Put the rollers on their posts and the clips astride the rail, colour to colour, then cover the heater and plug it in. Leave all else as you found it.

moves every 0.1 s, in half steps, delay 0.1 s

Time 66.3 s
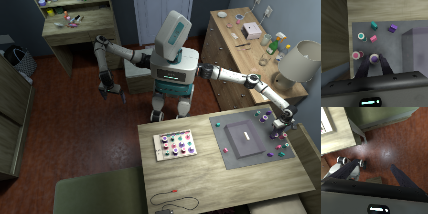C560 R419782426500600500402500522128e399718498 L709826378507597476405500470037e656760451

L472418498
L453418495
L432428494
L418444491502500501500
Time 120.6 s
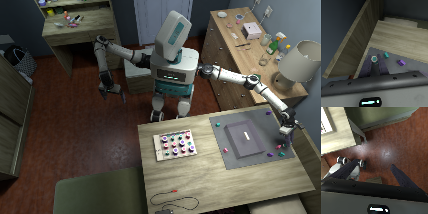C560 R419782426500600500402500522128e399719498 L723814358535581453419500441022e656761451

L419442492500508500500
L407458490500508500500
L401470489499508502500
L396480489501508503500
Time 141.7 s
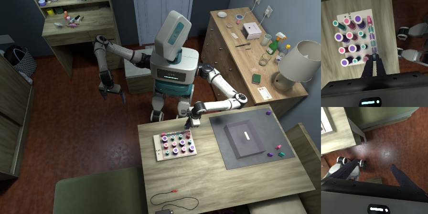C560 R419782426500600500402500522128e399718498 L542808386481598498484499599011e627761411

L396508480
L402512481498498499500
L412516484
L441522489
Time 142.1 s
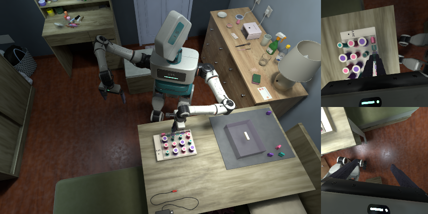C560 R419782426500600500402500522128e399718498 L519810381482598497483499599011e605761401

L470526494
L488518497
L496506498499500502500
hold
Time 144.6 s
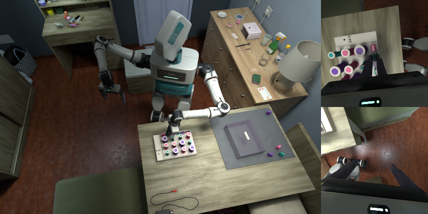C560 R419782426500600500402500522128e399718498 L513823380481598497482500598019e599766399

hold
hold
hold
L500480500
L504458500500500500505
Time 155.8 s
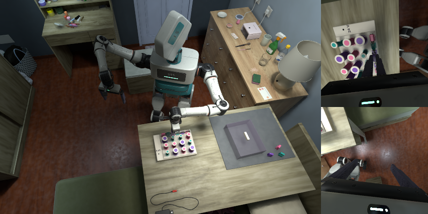C560 R419782426500600500402500522128e400718498 L522815382500600500483500599011e595758398

L500524500
L500530500
L500530500498500499500
L500530500
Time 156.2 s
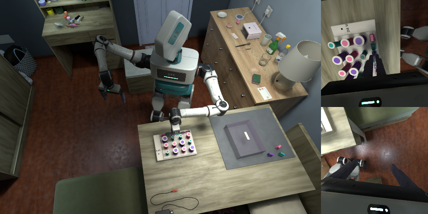C560 R419782426500600500402500522128e400718498 L522819382500600500482500598011e595760398

L501540498
L501542498
L500538500
L500528500
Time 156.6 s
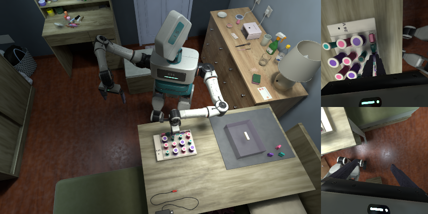C560 R419782426500600500402500522128e399718498 L522824382500600499482501598011e595762398

hold
hold
L501516498
L501504498
L500502500
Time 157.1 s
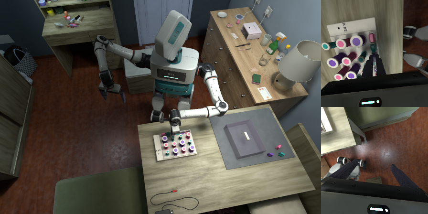C560 R419783426500600500402500522128e399718498 L522824382500600499482501598011e595763398

L500500500501500498510
L500500500501500498508
hold
hold
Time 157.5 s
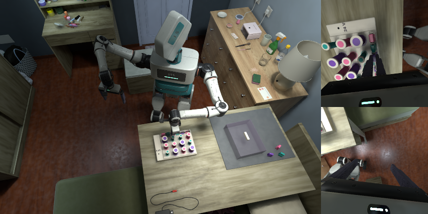C560 R419782426500600500402500522128e400718498 L522824382500600499482501598019e595763398

hold
hold
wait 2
L502480501
L506462501500498500500
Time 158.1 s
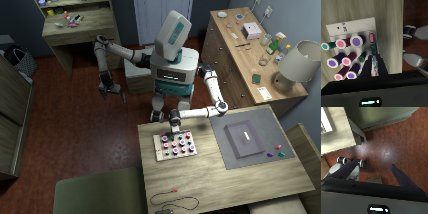C560 R419782426500600500402500522128e400718498 L522823382500600500482500598019e595762398

L523450507499494502500
L546446516499490502500
L569454523501486503500
L582468529501484503500
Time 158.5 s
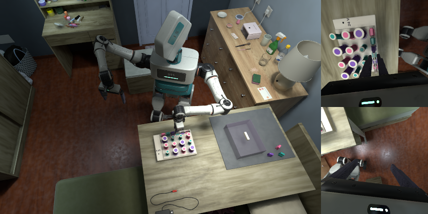C560 R419782426500600500402500522128e399718498 L529812384499600499477501597019e600758399

L592480531500484500500
L593488532500484500500
L595494533501482503500
L595498533501482503500
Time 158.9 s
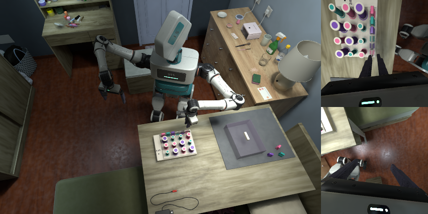C560 R419783426500600500402500522128e399718498 L549808391497600498465501593019e620757407

L595500533502482501500
L593500532500482500500
L594500530500482500500
L596498531501482503500
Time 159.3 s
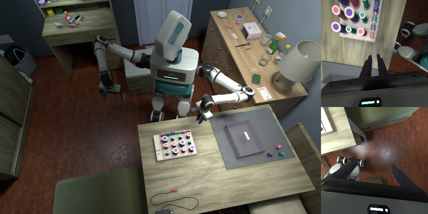C560 R419783426500600500402500522128e399718498 L571808398496600497452501587019e640758423

L595498533499484502500
L593498532500486500500
L586498529500486500500
L576498526500488500500
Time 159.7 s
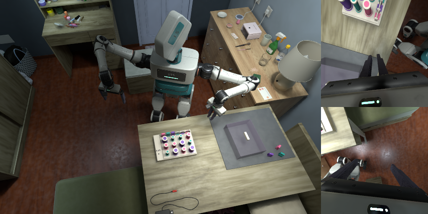C560 R419782426500600500402500522128e399718498 L592807405494600495441500581019e654759446

L559498520500492500500
L539500512
L520500505501498498500
hold
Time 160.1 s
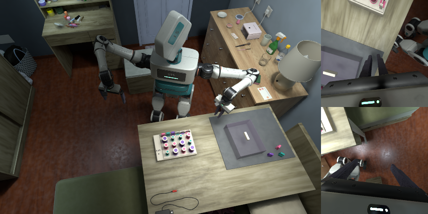C560 R419782426500600500402500522128e399718498 L603807409494600495437500578019e659759463

L500500500
L500500500500500500500
hold
hold
B500500496
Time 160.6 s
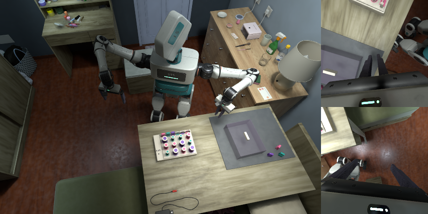C560 R419782426500600500402500522128e400718498 L604807409494600495437500577019e659759463

B500500488
B500500480
L498500499 B500500472
R499500502 B500500463
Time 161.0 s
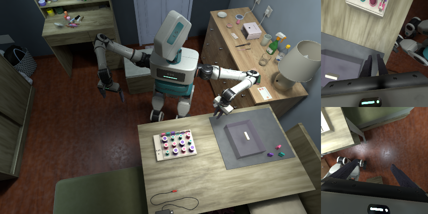C560 R416782431500600500403500526128e400718503 L599807406494600495440500580019e658759459

L498500499 B500500456
B500500449
B500500443
B500500438
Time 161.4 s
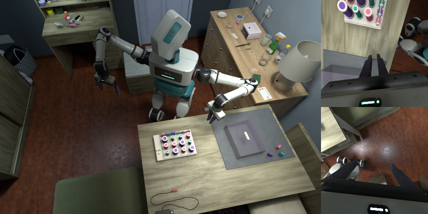C560 R407782448500600500408500540128e401718520 L585807396493600496453500588019e651759441

R499500502 B500500433
L498500499 B500500428
B500500425
B500500423
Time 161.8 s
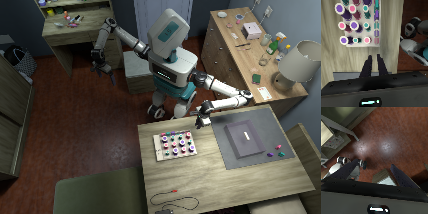C560 R398782475500600500419500558128e408718545 L561807386493600498472500596019e636759416

B500500421
B500500420
B500500420
B500500421
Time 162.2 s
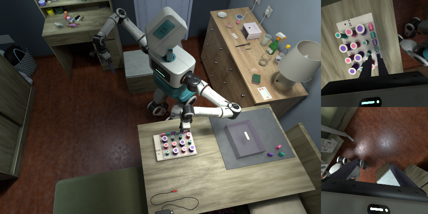C560 R396782507500600500436500577128e422718573 L532807381493600500497500600019e612759392

B500500423
B500500426
B500500430
B500500435
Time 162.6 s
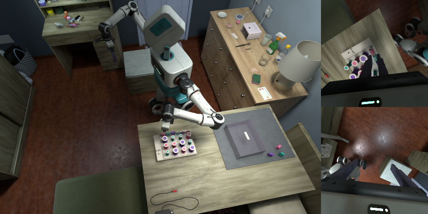C560 R400782534500600500453500588128e443718596 L507807382493600501518500598019e584759374

B500500439
B500500445
B500500451
L503500499 B500500459
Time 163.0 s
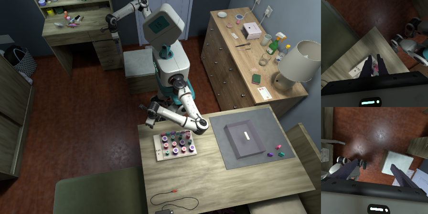C560 R410782559500600500473500596128e463718610 L482807389493600503538500592019e559759366

R498500499 B500500466
R499500497 B500500474
B500500482
B500500490
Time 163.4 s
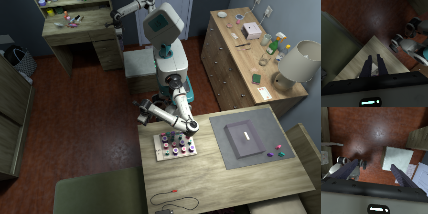C560 R416783570500600500482500598128e475718616 L472807393493600503547500588019e544759363

B498500499
R498500499 B490500510
L503500499 B478499522
B466499533
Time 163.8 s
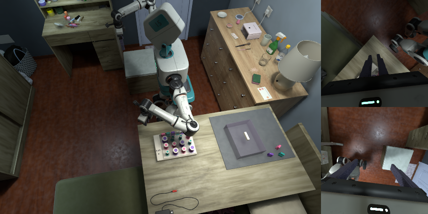C560 R418783569500600500481500598128e477718616 L475807393494600503546500589019e545759363

R504498500 B457499542
L503500499 B449498550
R501500498 L503500499 B442497557
B438496561
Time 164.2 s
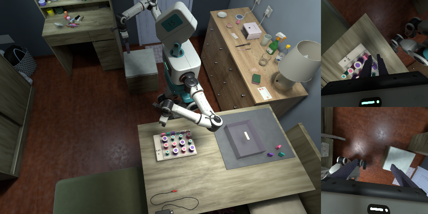C560 R429783558500600500468500595128e481718613 L511807392493600502533500594019e580759371

B437496563
B438496562
B441497558
B447497553
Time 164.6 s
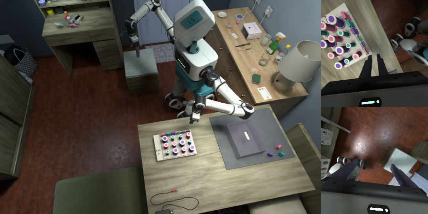C560 R447783546500600500450500587128e487718609 L560807399492600501514500599019e632759392

B454498546
B463498537
B474499527
R497500501 L496500498 B485500515
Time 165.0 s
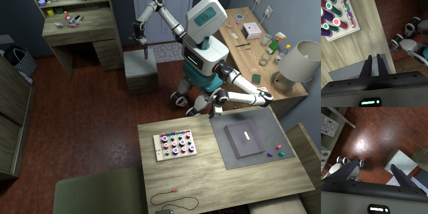C560 R461782540500600500439500579128e492718608 L592807409492600500501500600019e667759414

hold
L496502498
hold
hold
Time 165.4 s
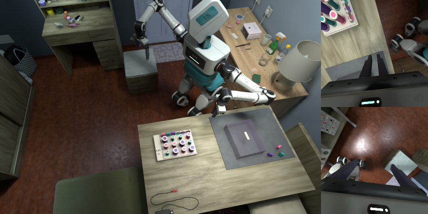C560 R462782539500600500438500578128e493718608 L595807410492600500500500600019e673759418

R502500501
hold
hold
hold
L519500489500496500519
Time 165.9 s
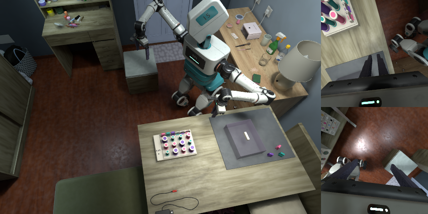C560 R462783539500600500438500578128e493718608 L595807410492600500500500600019e672759417

L538500476500490500500
L560500463499482502500
L577500451499476502500
L587500445501472503500
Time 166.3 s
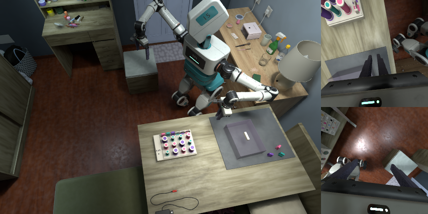C560 R462783539500600500438500578128e493718608 L605807404492600499489501599029e679759424

L590500444501470503500e542504560
L590500444499468502500e531508551
L591500442497466501500e524506543
L591500442497464501500
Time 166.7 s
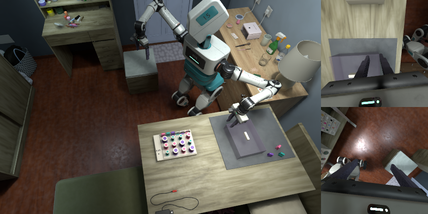C560 R462783539500600500438500578128e493718608 L625807391490599497466499594038e688759437

L590500444497464501500
L588500443497464501500
L588500443497464501500e506500514
L590500444497464501500e502500505
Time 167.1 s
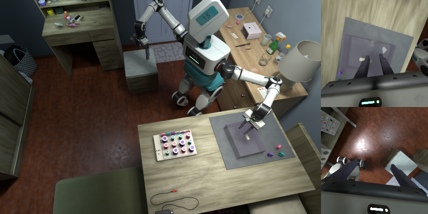C560 R462783539500600500438500578128e493718608 L645807378489599493441499581038e691758444

L588502443497464501500
L589504441496464500500
L589506441496464500500e495502491
L590510444496466500500e493504483
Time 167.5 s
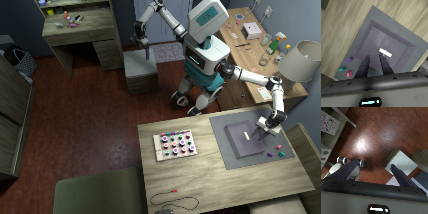C560 R462782539500600500438500578128e493718608 L665808365490599488421499561038e691758444

L588514443496466500500e489502477
L586524442496468500500e485502471
L581534444496470500500e481504462
L568546451496472498500
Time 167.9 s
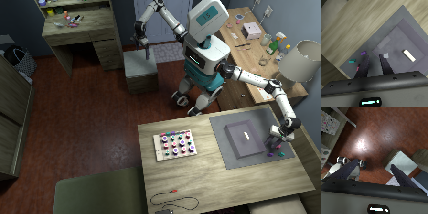C560 R462782539500600500438500578128e493718608 L685812352492598484408499540038e688758438

L553556464496476498500
L531552477496484498500
L510542489498492499500
L500522496
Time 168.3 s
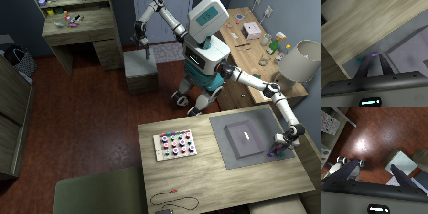C560 R462782539500600500438500578128e493718608 L695823346495598482403500525038e685760432

L499506497
hold
hold
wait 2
L501510498500502500500
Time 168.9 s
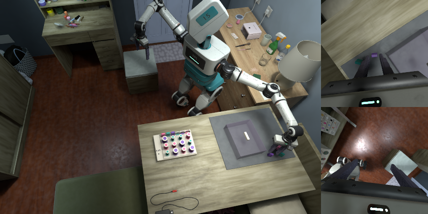C560 R462783539500600500438500578128e493718608 L695825345495598482403500524038e685760432

L500522496500504500500
L498528495
L499526497
L500518500
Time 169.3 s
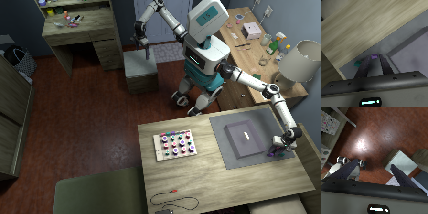C560 R462783539500600500438500578128e493718608 L695830345495598482403500526038e684761431

L500508500
hold
hold
L502500501500500500477
hold
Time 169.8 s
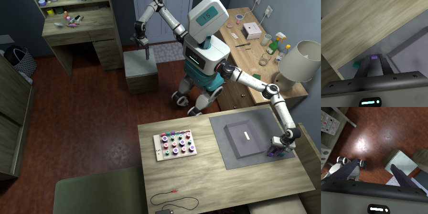C560 R462783539500600500438500578128e493718608 L695831345495598482403500526038e684761431

hold
hold
hold
hold
L499480502500502500500
